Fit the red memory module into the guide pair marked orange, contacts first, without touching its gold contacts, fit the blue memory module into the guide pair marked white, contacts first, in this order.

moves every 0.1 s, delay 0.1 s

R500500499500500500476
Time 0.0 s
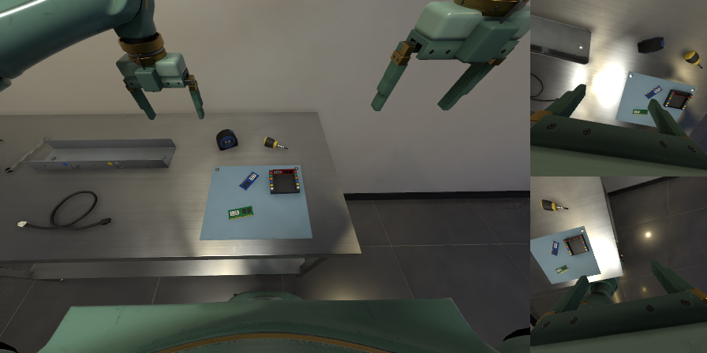C554 R563546321500600499600500502110e618512279 L444569344499600500600501503110e395527293

R497501500 L500499499
R492504502501500500500 L500499499
R483509505502500500500
R473515508503500500500
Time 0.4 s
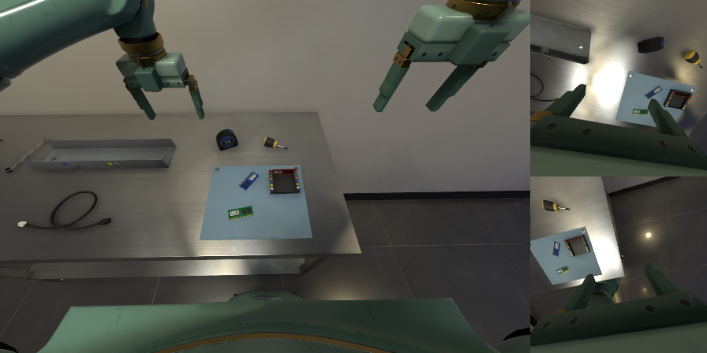C554 R561548322500600500600500502086e617512280 L444569344499600500600501503110e394527293

R463521511504499501500
R456526514506499501500
R454530514508500501500
R453533514509499501500
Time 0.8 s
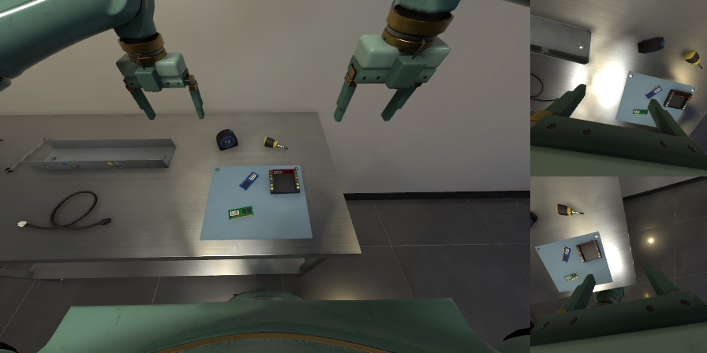C554 R545557327500600507600499503086e609515289 L444569344499600500600501503110e395527293

R455536513509499501500e473525526
R458539513509499501500
R462543512509500501500
R465545511508500501500
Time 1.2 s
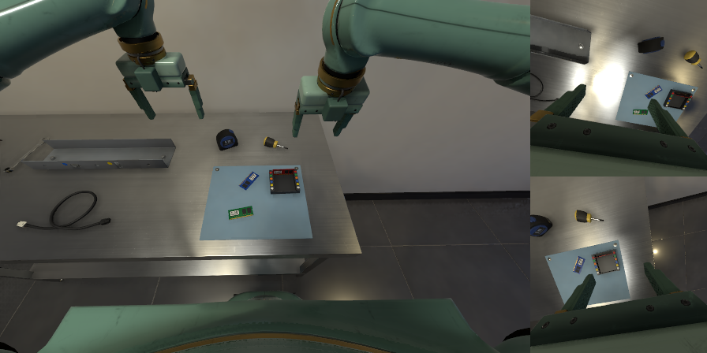C554 R527573333500598519600499504086e597523300 L444568344499600500600501503110e395527293

R471548509508499501500
R477552507507499501500
R485551504506499501500
R491545502504500501500
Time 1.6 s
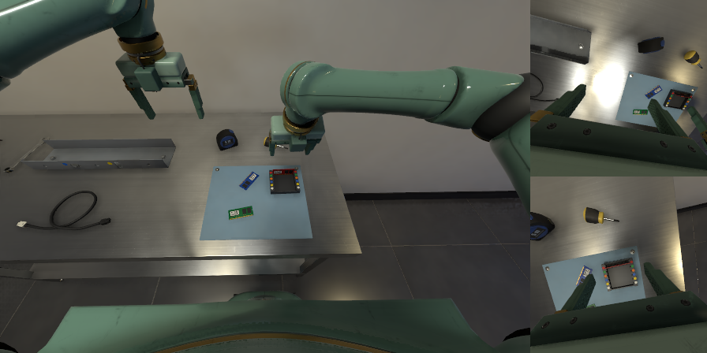C554 R516594336499596528600499505086e587536306 L444568343499600500600501503110e395527293

R496535501
R499523500
R501512500
R501505500
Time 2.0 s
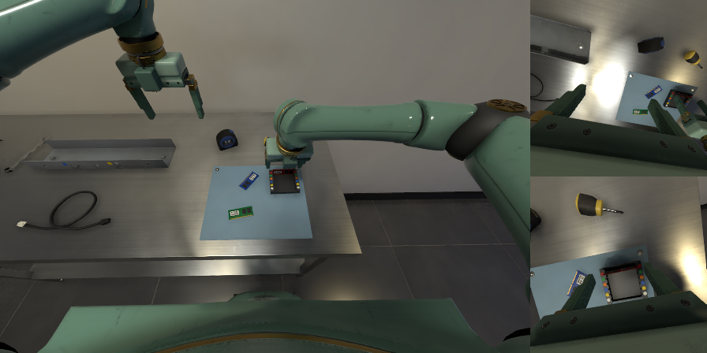C554 R514607336499595530600500505086e585547306 L444568343499600500600501503110e395527293

hold
hold
hold
R500501500501500500491
R501505500
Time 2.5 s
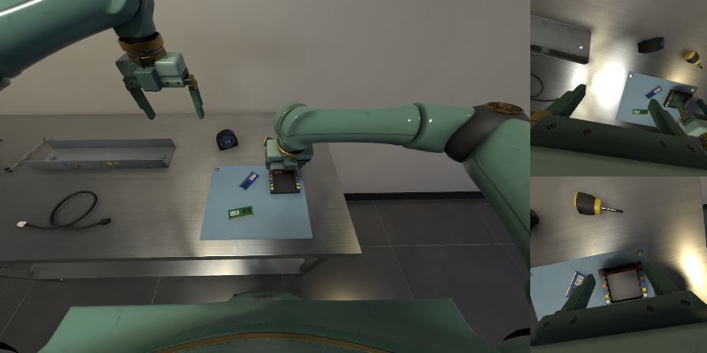C554 R514608337499595531600500505086e585548306 L444568343499600500600501503110e395527293

R501510500
R501512500
R500511500
R500507499e501510497
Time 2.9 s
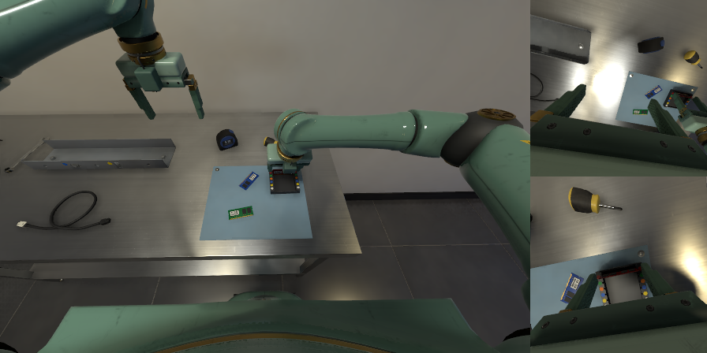C554 R514612337499595531600500505077e585550305 L444568343499600500600501503110e395527293

R500503500e501507498
Re501502499
hold
hold
hold
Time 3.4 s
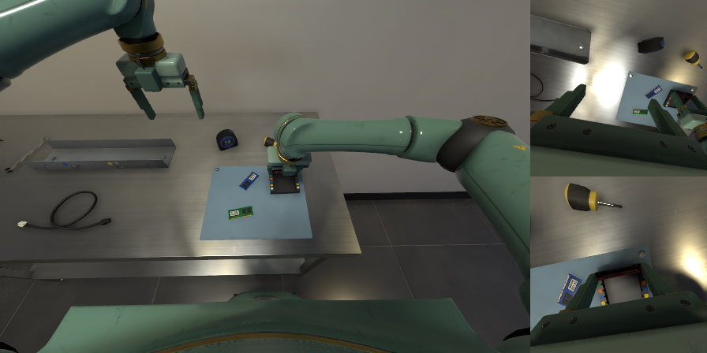C554 R514614337499595531600500505077e585553305 L444569344499600500600501503110e395527293

hold
R500499498
hold
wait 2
R500499500500499501488
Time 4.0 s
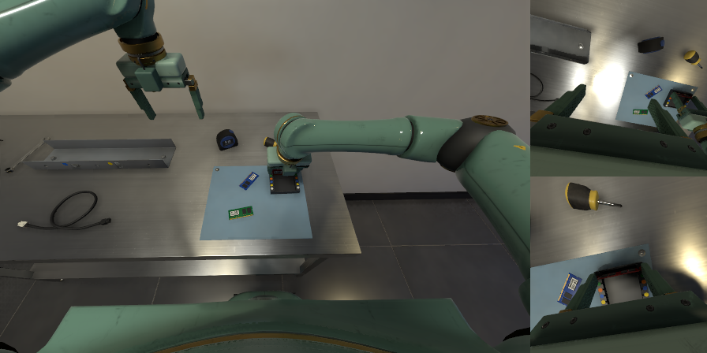C554 R514614337499595531600500505077e585553305 L444569344499600500600501503110e395527293

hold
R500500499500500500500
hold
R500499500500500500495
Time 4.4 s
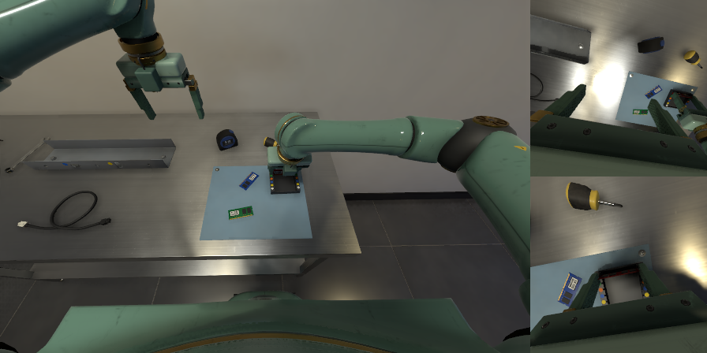C554 R514614337498595531600500506069e585553305 L444569344499600500600501503110e395527293

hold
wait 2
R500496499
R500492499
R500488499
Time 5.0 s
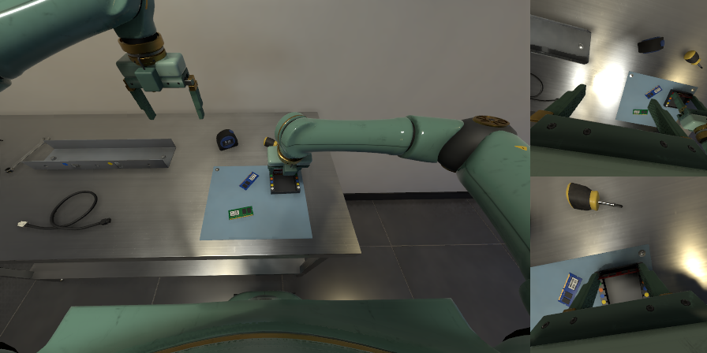C554 R514613337498595531600500506069e585553305 L444569344499600500600501503110e395527293

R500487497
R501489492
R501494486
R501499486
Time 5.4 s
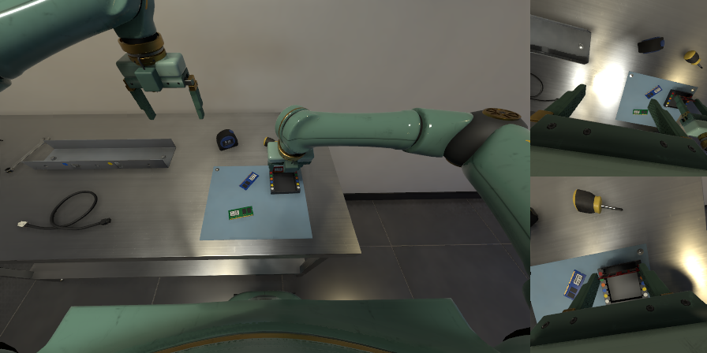C554 R514609335498595531600500506070e586549305 L444569344499600500600501503110e395527293

R500502489
R500504494
R500504497
R500502499
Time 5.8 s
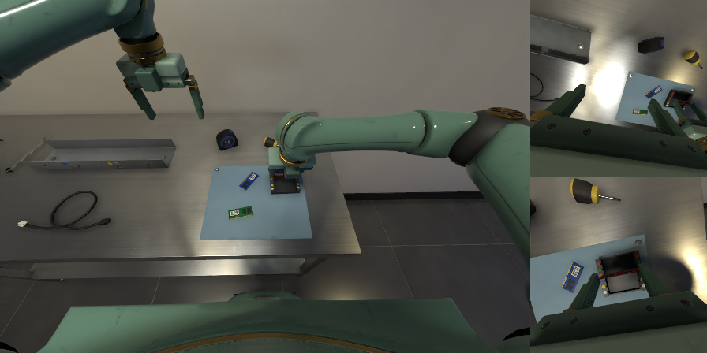C554 R515609331498595531600500506069e587549305 L444569344499600500600501503110e395527293

hold
hold
hold
hold
hold
hold
hold
R500500499
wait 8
R501501500
hold
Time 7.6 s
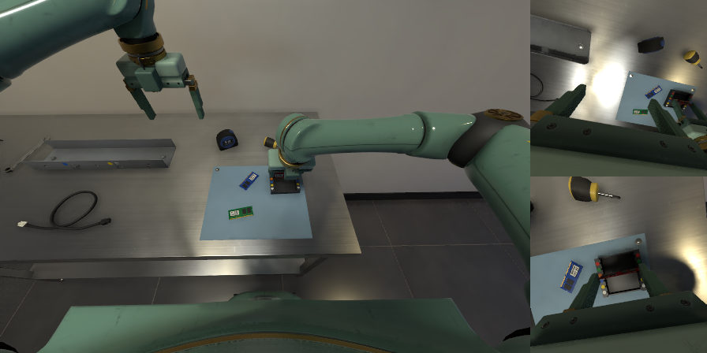C554 R515610331498595531600500506069e587550305 L444569344499600500600501503110e395527293

R500502499
R500501499
R500501499
R500502500
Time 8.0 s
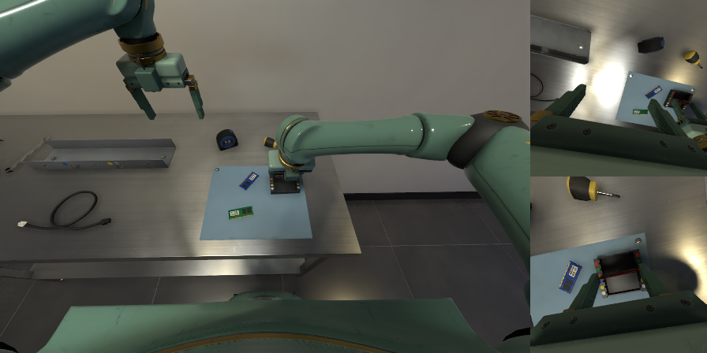C554 R515611331498595531600500506069e587550305 L444569344499600500600501503110e395527293

R500503500
R500504499
R500504499
R500504500
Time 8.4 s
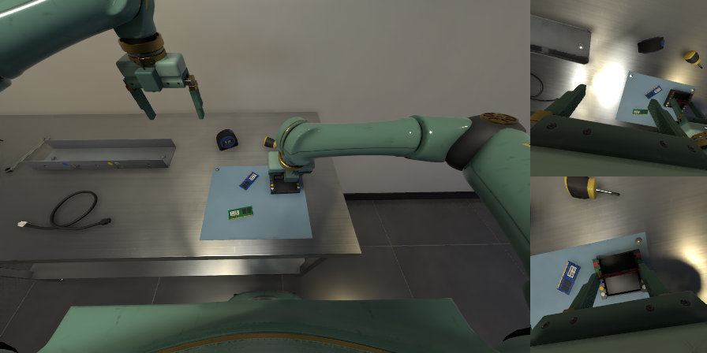C554 R515612331498595531600500506069e587551304 L444569344499600500600501503110e395527293

R500504500
R500503499
hold
hold
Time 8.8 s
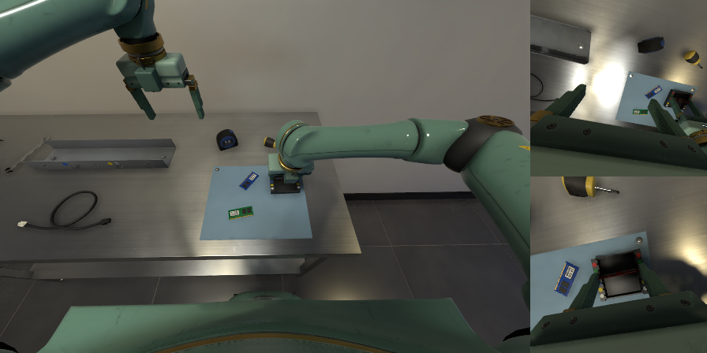C554 R515614331498595531600500506069e587552304 L444569344499600500600501503110e395527293

R500500499500500500517
hold
hold
hold
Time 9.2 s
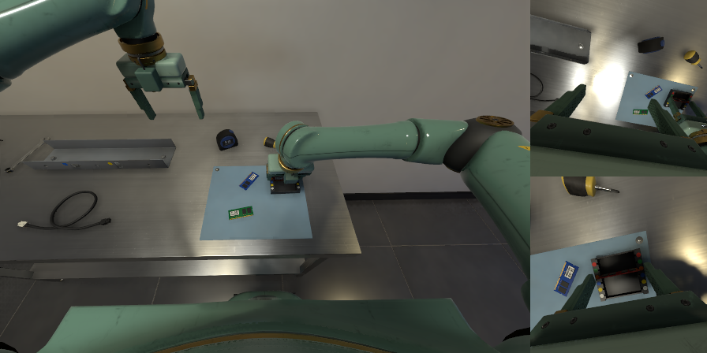C554 R515614331498595531600500506086e587553304 L444569344499600500600501503110e395527293

hold
hold
hold
hold
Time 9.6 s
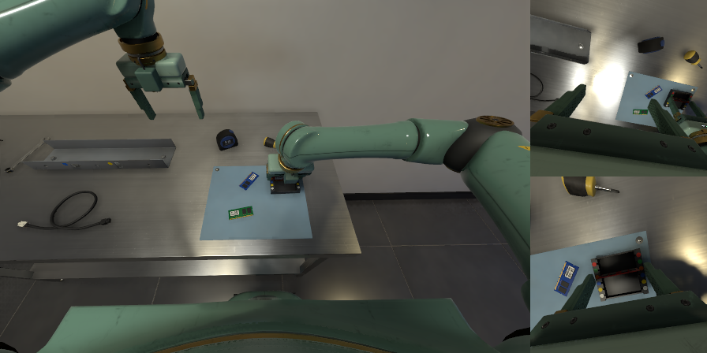C554 R515614331498595531600500506086e587553304 L444569344499600500600501503110e395527293

hold
hold
R500494500
R500487500500499500500
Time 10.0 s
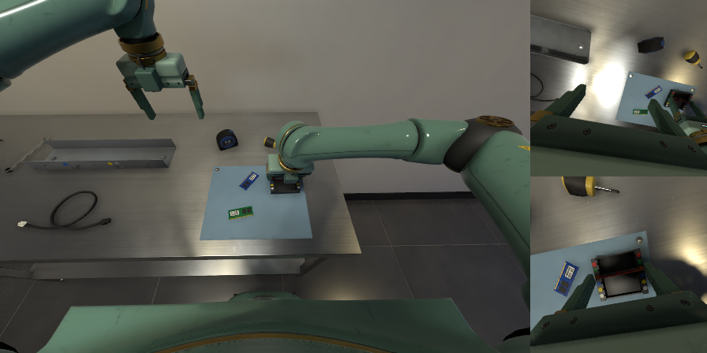C554 R515614331498595531600500506086e587553304 L444569344499600500600501503110e395527293

R499482499501493499500
R498479499502485497500
R496479499503473495500
R494480500504464493500
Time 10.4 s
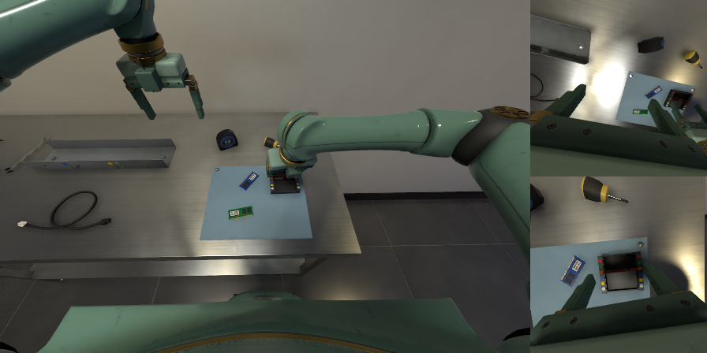C554 R514606331496594533598497521086e588549305 L444569344499600500600501503110e395527293

R492483500505459492500
R490487499507457491500
R489490499508456491500
R489493499509456490500
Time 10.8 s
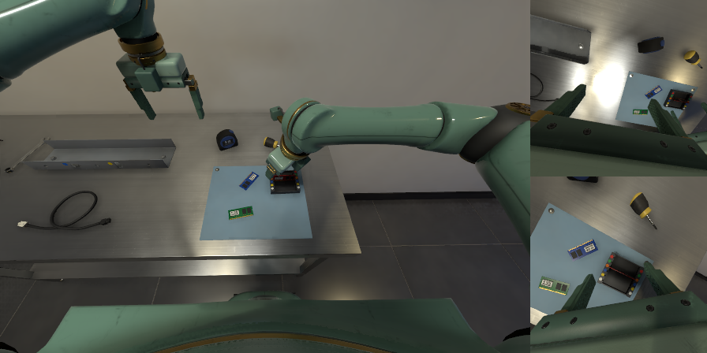C554 R510600330486593535568483572086e589547304 L444569344499600500600501503110e395527293

R489494499510457490500
R489495499512457490500
R488496499513458490500
R488498499514458490500
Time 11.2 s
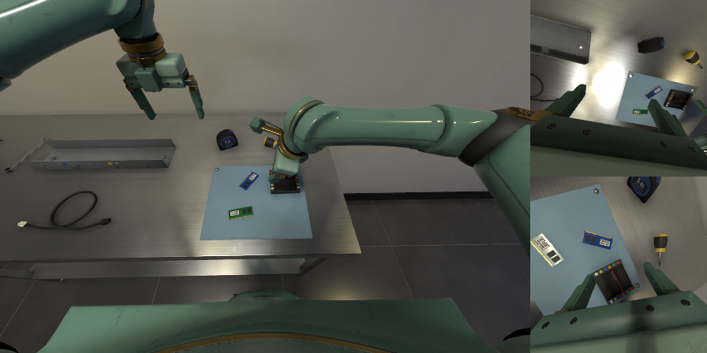C554 R506598330477590537509464593086e590548304 L444569344499600500600501503110e395527293

R488499499515458490500
R489500499516458489500
R489501499517459489500
R489502499518460489500
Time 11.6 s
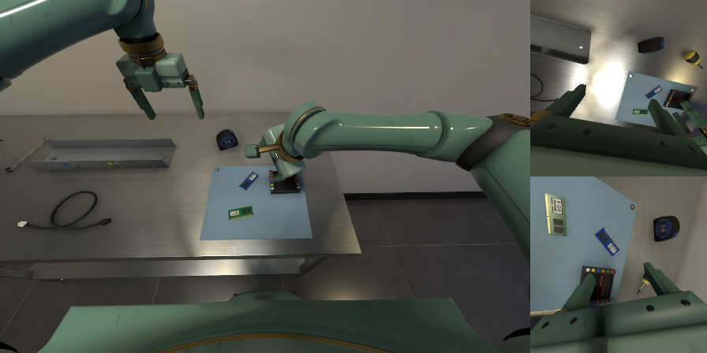C554 R501598330467586538450450570086e590551303 L444569344499600500600501503110e395527293

R489503499519461489500
R488504499520461489500
R488506499521461488500
R489507499522462488500
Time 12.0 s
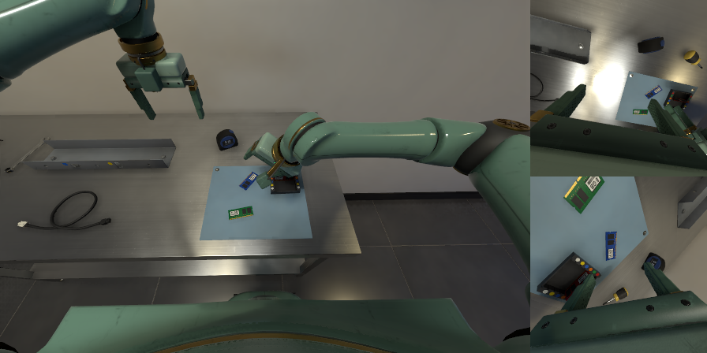C554 R495599330458582540415449515086e591553303 L444569344499600500600501503110e395527293

R489508499523463488500
R490511499524463489500
R490514499525463488500
R491517499525466489500
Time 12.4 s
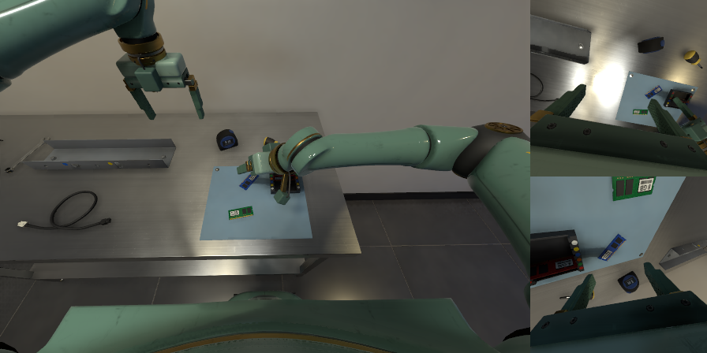C554 R491604330449576540417469453086e590554302 L444569344499600500600501503110e395527293

R493520499522471490500
R496521499518477492500
R498518499511486495500
R499515499
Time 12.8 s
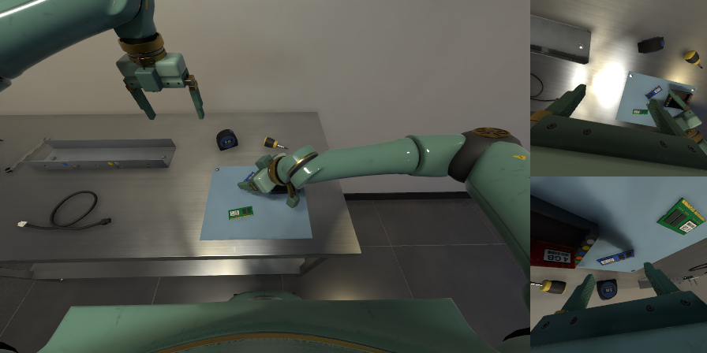C554 R488612330443571541441499419086e590557302 L444569344499600500600501503110e395527293

R500508499501499500500
hold
hold
hold
hold
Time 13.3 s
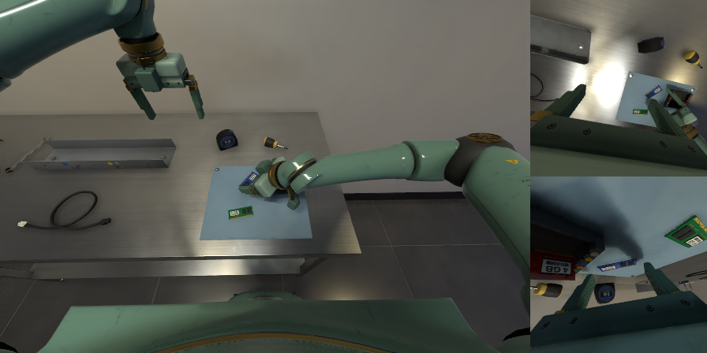C554 R488615329442571541443500418086e590559301 L444569344499600500600501503110e395527293

R500502500500501500491
R500505501499501501500
R500506501
R500506500500500500500
hold
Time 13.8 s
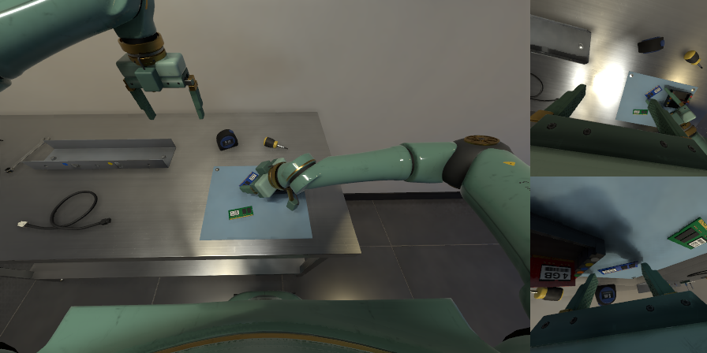C554 R488617330442571541442499419077e589560301 L444569344499600500600501503110e395527293

hold
hold
R501500500
R501501500
hold
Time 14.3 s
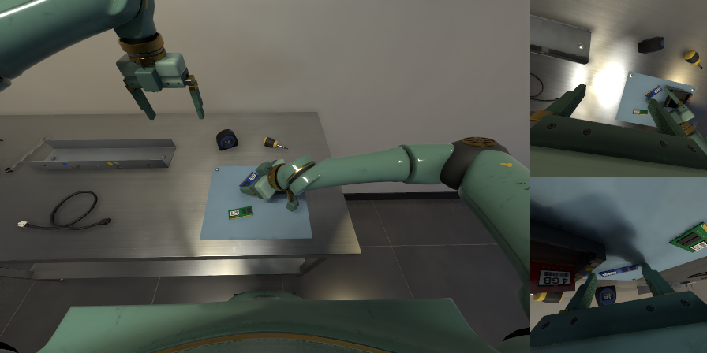C554 R488618330442571541442500419077e589561301 L444569344499600500600501503110e395527293

hold
R500501499500500500488
hold
hold
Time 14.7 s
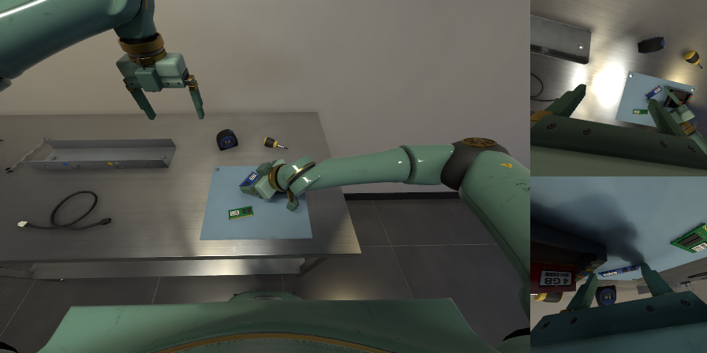C554 R488618330442570541442500418069e589561301 L444569344499600500600501503110e395527293

R500501500
hold
R500501500499500500496
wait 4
R500495500499501500500
R500489500498503501500
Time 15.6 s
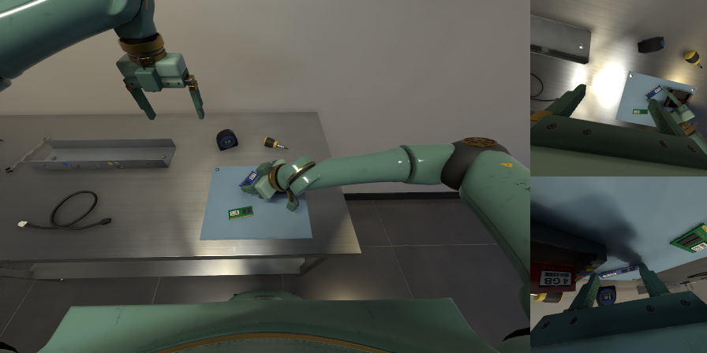C554 R488618330442571541442500419069e589561301 L444569344499600500600501503110e395527293

R502482499493511505500
R504479497488520508500
R507478497483528511500
R509479497480534514500
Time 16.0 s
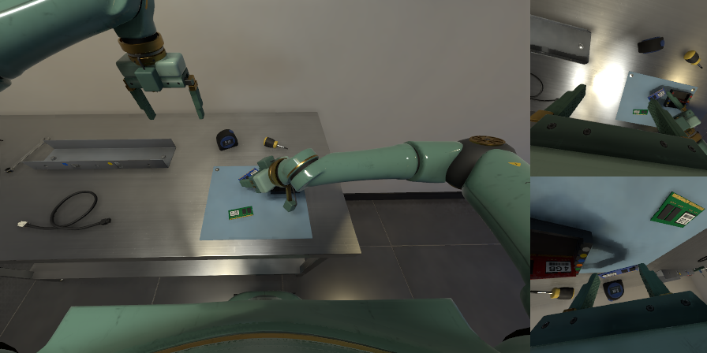C554 R489611329445571543427485433069e590560301 L444569344499600500600501503110e395527293

R510483496480537516500
R511486496481538517500
R512489496482538518500
R512491495482538518500
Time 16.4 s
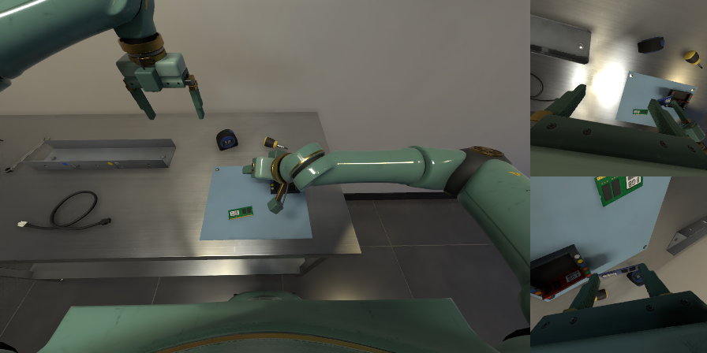C554 R494604328453573550413453487069e591564299 L444569344499600500600501503110e395527293

R512492495483538519500
R512493495484538520500
R512494495486538520500
R512495495487538520500
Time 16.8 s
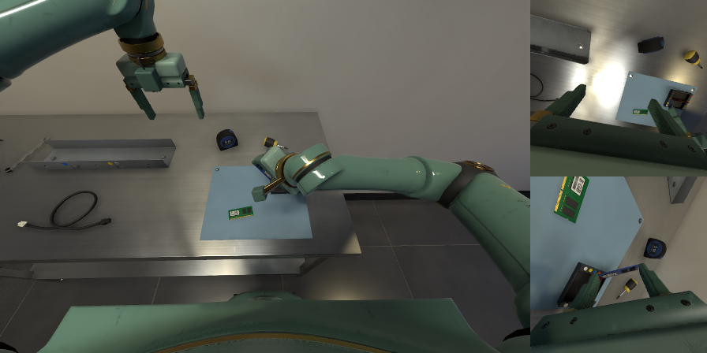C554 R499600326462574555438435544069e591570296 L444569344499600500600501503110e395527293

R513496496487539521500
R513497495488539522500
R512499495490539523500
R512499495491539523500
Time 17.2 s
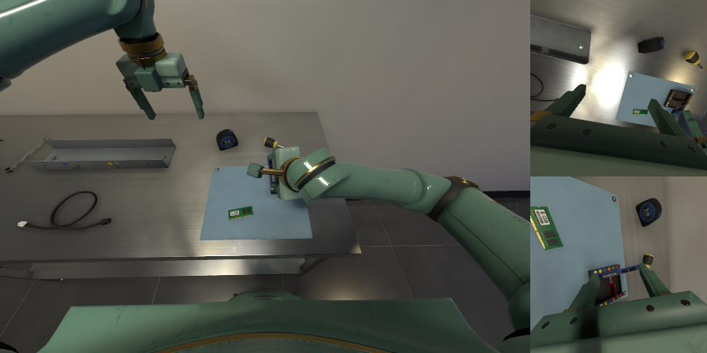C554 R505599324472574561494436576069e589578292 L444569344499600500600501503110e395527293

R512500495492539524500
R512502495493538524500
R512504495494538524500
R512504495495538525500
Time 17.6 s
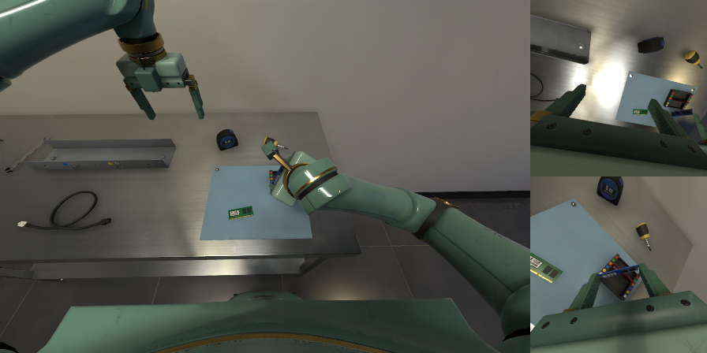C554 R510599322482574565557454568069e586588286 L444569344499600500600501503110e395527293

R511506496497538525500
R510509496498538525500
R509511496499534523500
R506513497500528520500
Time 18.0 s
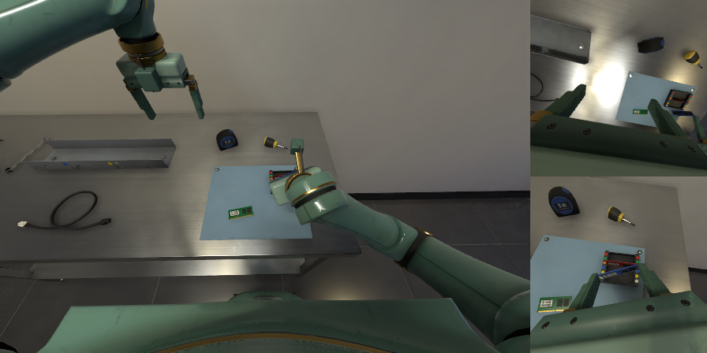C554 R514602321492572569595485527069e579600274 L444569344499600500600501503110e395527293

R503514498501517512500e500508487
R501512499501508505500e506501496
R500509500
R500506499
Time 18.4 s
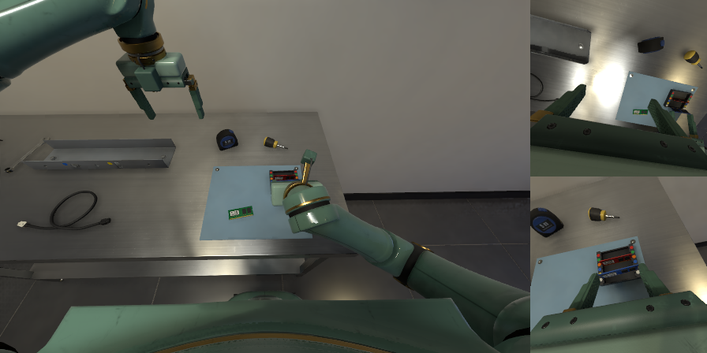C554 R515607320496570571600500505069e578604267 L444568344499600500600501503110e395527293

R500503499
hold
hold
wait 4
R499500499500501501500
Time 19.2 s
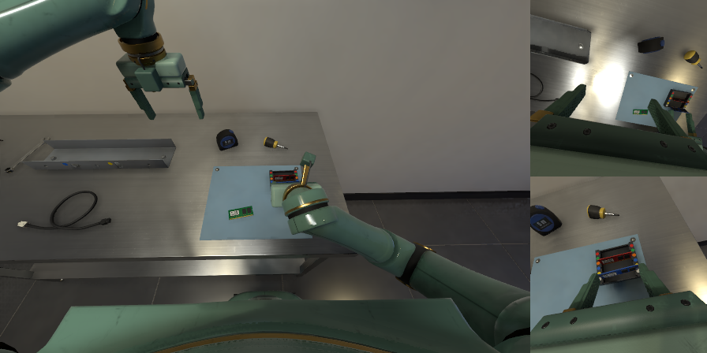C554 R515609320496571571600500505069e579604267 L444569344499600500600501503110e395527293

R497501499
hold
hold
hold
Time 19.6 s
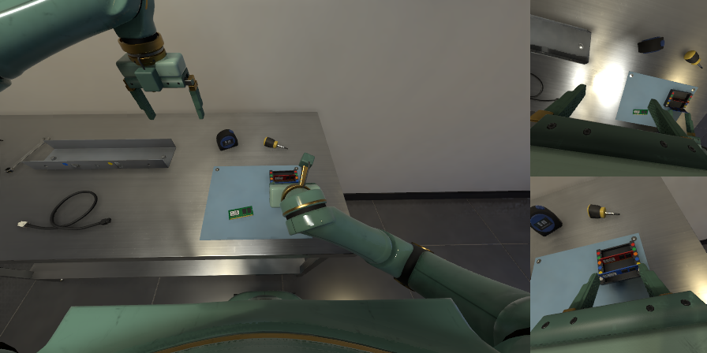C554 R514609320496571571600501504069e578604267 L444569344499600500600501503110e395527293

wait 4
R500500500498501501500
R500500500497501501500
hold
hold
